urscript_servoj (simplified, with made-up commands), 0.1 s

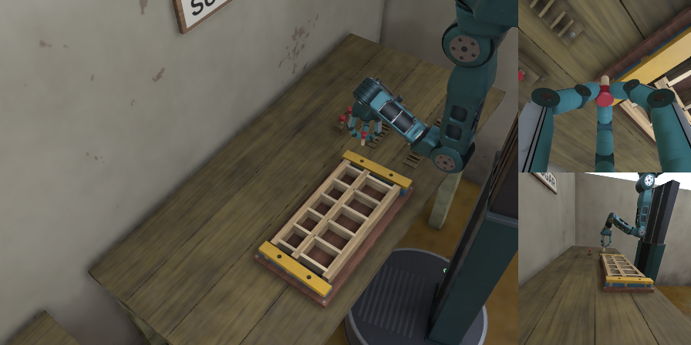R joints 13 -11 127 -39 -98 -119, 304 -124 129, 2 -1 -100, -7 100 -1, 14, tips 0 -15 152, 13 8 151, -14 8 152. Torso joints 842. Base. Camera 102 968 1260, 30 -57 -77, -92 -39 -7
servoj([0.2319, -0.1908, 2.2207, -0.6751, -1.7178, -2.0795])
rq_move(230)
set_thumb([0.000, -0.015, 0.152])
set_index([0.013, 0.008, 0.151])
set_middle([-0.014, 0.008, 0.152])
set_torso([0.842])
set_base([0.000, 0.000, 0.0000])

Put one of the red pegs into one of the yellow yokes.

servoj([0.0870, -0.2295, 2.2322, -0.7084, -1.7857, -1.9593])
rq_move(255)
set_thumb([0.000, 0.005, 0.141])
set_index([-0.011, -0.006, 0.134])
set_middle([0.011, -0.007, 0.134])
set_base([0.000, 0.000, 0.0001])
